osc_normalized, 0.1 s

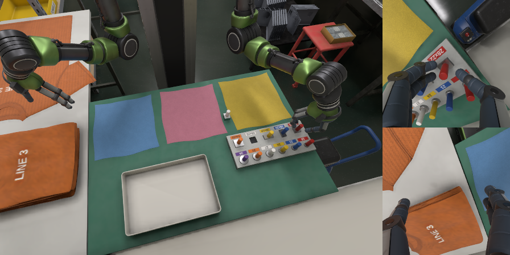R 258 -498 149, 0 0 -100, 34 94 0, 126, tips 0 -75 146, 12 74 147, -12 74 147. L 523 398 56, -4 -7 -100, 72 69 -8, 33, tips 0 25 145, 12 -24 146, -12 -25 147. Base. Camera 758 -100 707, -45 11 -89, 23 97 0

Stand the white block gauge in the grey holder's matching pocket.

[0.000, 0.000, 0.000, 0.000, 0.000, 0.000, -1.00, 0.000, 0.000, 0.000, 0.000, 0.000, 0.000, 0.000, 0.000, 0.000, 0.000, 0.000, 0.017, 0.000, 0.000, 0.000, 0.48, 0.000, 0.000, 0.000, 0.000, 0.000, 0.000, 0.000, 0.000, 0.000, 0.000, 0.000, 0.000]
